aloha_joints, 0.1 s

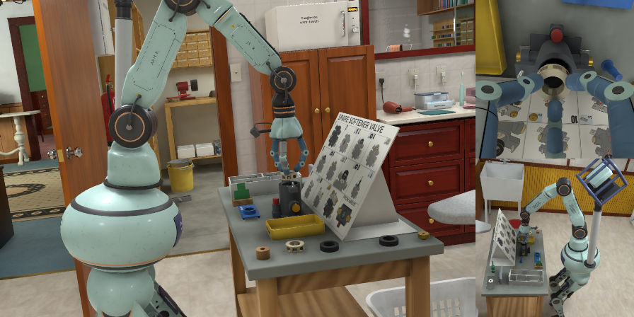R joints 7 14 119 2 39 -73, 393 -50 139, 0 0 -100, 44 90 0, 29, tips 0 -22 146, 19 11 145, -20 11 145. Torso joints 278. Base. Camera 99 -1384 449, 11 97 -19, 99 -13 -9
[0.126, 0.252, 2.082, 0.031, 0.676, -1.266, 0.20, 0.000, -0.022, 0.146, 0.019, 0.011, 0.145, -0.020, 0.011, 0.145, 0.278, 0.000, 0.000, 0.000]

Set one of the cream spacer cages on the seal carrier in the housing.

[0.122, 0.258, 2.084, 0.029, 0.667, -1.261, 0.10, 0.000, -0.007, 0.138, -0.001, 0.000, 0.133, 0.000, 0.000, 0.134, 0.278, 0.000, 0.000, 0.000]
